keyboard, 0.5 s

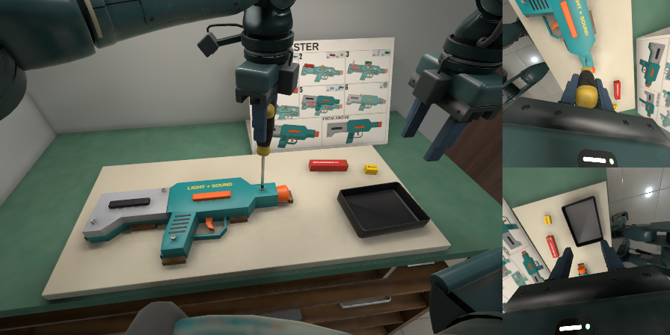R 277 237 316, 1 100 0, 12 0 -99, 52. L 23 238 354, 1 100 1, 42 -1 91, 29. Base. Head -19 43. Camera 460, 0 68 73, 100 0 0

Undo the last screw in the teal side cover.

L> d1 r2 q14 x28
